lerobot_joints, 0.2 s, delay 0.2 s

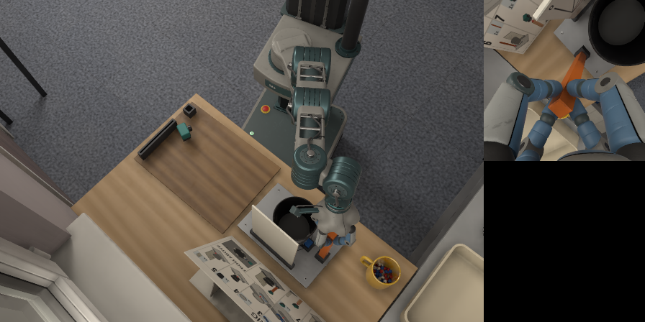R joints -42 22 51 27 -74 87 -69, 626 368 266, 19 13 -97, -95 29 -15, 14, tips 0 -17 156, 18 0 157, 0 16 157, -15 0 157. Torso joints 587. Base. Camera 967 345 1405, -34 -23 -91, -46 89 -5
{"j1.pos": -42.5, "j2.pos": 22.2, "j3.pos": 50.8, "j4.pos": 27.0, "j5.pos": -73.7, "j6.pos": 86.7, "j7.pos": -69.5, "grip.pos": 9, "thumb_x.pos": 0.0, "thumb_y.pos": -16.7, "thumb_z.pos": 156.2, "index_x.pos": 17.6, "index_y.pos": 0.0, "index_z.pos": 156.6, "middle_x.pos": 0.0, "middle_y.pos": 16.1, "middle_z.pos": 157.2, "ring_x.pos": -15.0, "ring_y.pos": 0.0, "ring_z.pos": 157.2, "t1.pos": 587.3, "forward.pos": 0.0, "left.pos": 0.0, "turn_left.pos": 0.0}

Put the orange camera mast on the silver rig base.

{"j1.pos": -49.1, "j2.pos": 30.9, "j3.pos": 54.7, "j4.pos": 23.7, "j5.pos": -75.3, "j6.pos": 86.4, "j7.pos": -70.1, "grip.pos": 0, "thumb_x.pos": 0.0, "thumb_y.pos": 3.4, "thumb_z.pos": 145.1, "index_x.pos": -16.4, "index_y.pos": 1.0, "index_z.pos": 132.6, "middle_x.pos": 0.0, "middle_y.pos": -19.8, "middle_z.pos": 131.3, "ring_x.pos": 20.0, "ring_y.pos": 1.0, "ring_z.pos": 131.2, "t1.pos": 586.3, "forward.pos": 0.2, "left.pos": 0.0, "turn_left.pos": 0.0}
